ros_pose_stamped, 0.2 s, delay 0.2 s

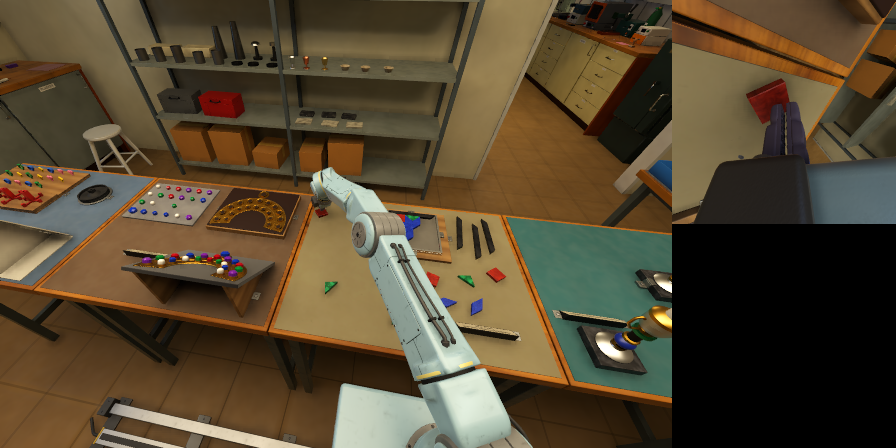R 769 382 30, 38 20 -90, 73 54 43, 3. Base. Camera 20 198 703, 70 12 -71, 17 -99 0
pose: {position: {x: 0.7686, y: 0.3823, z: 0.0302}, orientation: {x: 0.445, y: 0.867, z: 0.183, w: 0.127}}
gripper: {position: 0.0033}
base: {forward: 0.0000, left: 0.0000, turn_left: 0.000}

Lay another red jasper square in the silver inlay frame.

pose: {position: {x: 0.7619, y: 0.3831, z: 0.0253}, orientation: {x: 0.446, y: 0.870, z: 0.171, w: 0.121}}
gripper: {position: 0.0066}
base: {forward: 0.0000, left: -0.0003, turn_left: 0.000}
